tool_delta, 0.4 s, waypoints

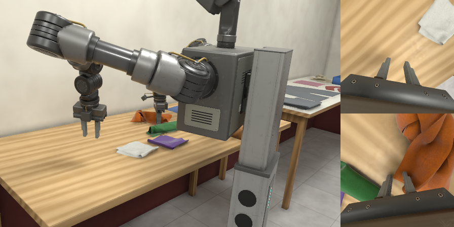R -29 531 1624, 0 100 0, -16 0 99, 29. L -269 424 1107, -1 98 21, 99 4 -13, 37. Base. Camera 1346, 2 28 96, 100 -7 0

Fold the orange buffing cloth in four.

R500500505 L500500500 B500500500
